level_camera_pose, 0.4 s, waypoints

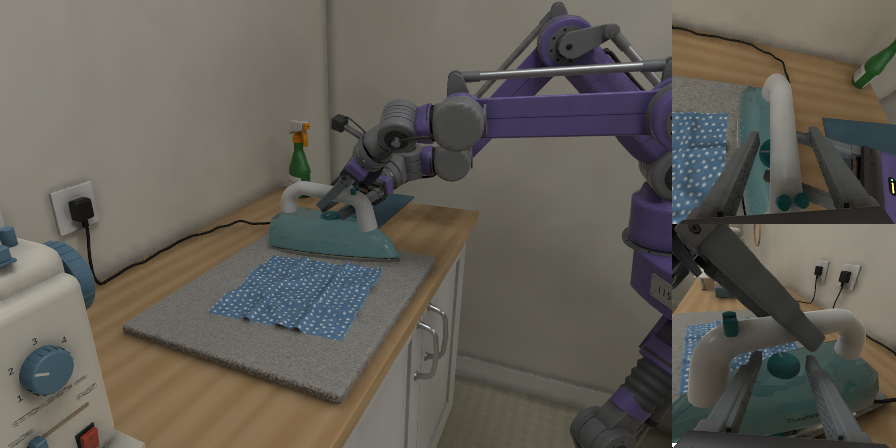R -10 350 968, -74 26 -62, -64 0 76, 52. L -20 311 964, -52 67 53, 42 -34 84, 59. Camera 457, -1 37 93, 100 2 0
R498588492426526438436500576052 L495578491448567553542466584059

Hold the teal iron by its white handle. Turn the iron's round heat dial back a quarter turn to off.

R497588491426526438436500577052 L495578491448567553542466584000
